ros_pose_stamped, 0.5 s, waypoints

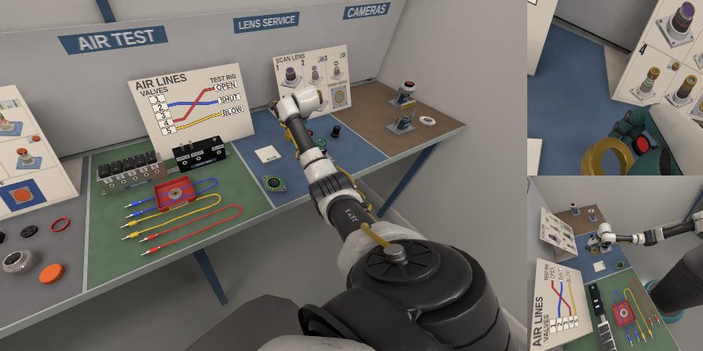R 575 -568 962, 0 0 -100, 79 -61 0, 52, tips 15 14 124, 24 81 125, 6 81 125, -10 40 60, -21 40 54. Base. Head -36 46. Camera 68 -53 1477, 55 -41 -73, -59 -81 1
pose: {position: {x: 0.5750, y: -0.5684, z: 0.9625}, orientation: {x: 0.899, y: 0.439, z: 0.002, w: 0.001}}
gripper: {position: 0.0523}
thumb: {thumb_x: 0.0154, thumb_y: 0.0140, thumb_z: 0.1241}
index: {index_x: 0.0237, index_y: 0.0810, index_z: 0.1252}
middle: {middle_x: 0.0061, middle_y: 0.0814, middle_z: 0.1250}
ring: {ring_x: -0.0095, ring_y: 0.0403, ring_z: 0.0600}
little: {little_x: -0.0209, little_y: 0.0397, little_z: 0.0543}
base: {forward: 0.0000, left: 0.0000, turn_left: 0.000}
head: {pan: -0.627, tilt: 0.802}

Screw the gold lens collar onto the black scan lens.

pose: {position: {x: 0.4861, y: -0.6085, z: 1.0048}, orientation: {x: 0.931, y: 0.365, z: 0.002, w: 0.001}}
gripper: {position: 0.0378}
thumb: {thumb_x: 0.0161, thumb_y: 0.0308, thumb_z: 0.1217}
index: {index_x: 0.0226, index_y: 0.0715, index_z: 0.1243}
middle: {middle_x: 0.0062, middle_y: 0.0733, middle_z: 0.1233}
ring: {ring_x: -0.0100, ring_y: 0.0408, ring_z: 0.0568}
little: {little_x: -0.0211, little_y: 0.0409, little_z: 0.0518}
base: {forward: -0.0002, left: 0.0001, turn_left: 0.000}
head: {pan: -0.621, tilt: 0.803}
